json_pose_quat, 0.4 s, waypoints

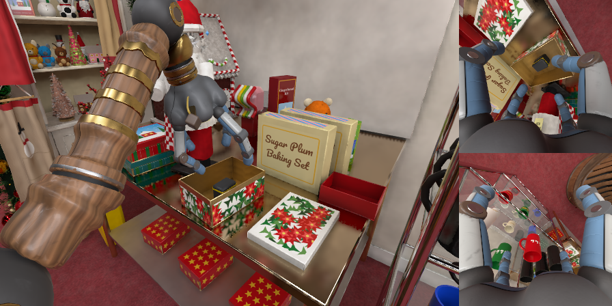R 527 -483 354, 0 0 -100, 0 100 0, 195, tips 0 -110 179, 109 0 179, 0 109 179, -109 0 179. L 600 252 181, 35 -6 -94, -94 -6 -34, 77, tips 0 57 179, 90 0 179, 0 -40 179, -85 0 179. Camera 238 -108 412, 68 59 -42, 65 -76 -2
{"right": {"position": [0.527, -0.483, 0.354], "rotation": [0.001, 0.000, -1.000, 0.001], "gripper": 0.195, "thumb": [0.000, -0.110, 0.179], "index": [0.109, 0.000, 0.179], "middle": [0.000, 0.109, 0.179], "ring": [-0.109, 0.000, 0.179]}, "left": {"position": [0.600, 0.252, 0.181], "rotation": [0.097, -0.713, 0.678, -0.149], "gripper": 0.077, "thumb": [0.000, 0.057, 0.179], "index": [0.090, 0.000, 0.179], "middle": [0.000, -0.040, 0.179], "ring": [-0.085, 0.000, 0.179]}}

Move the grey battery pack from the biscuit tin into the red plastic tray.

{"right": {"position": [0.527, -0.484, 0.353]}, "left": {"position": [0.662, 0.278, 0.124], "rotation": [0.087, -0.704, 0.704, 0.034], "gripper": 0.078, "middle": [0.000, -0.040, 0.178]}}
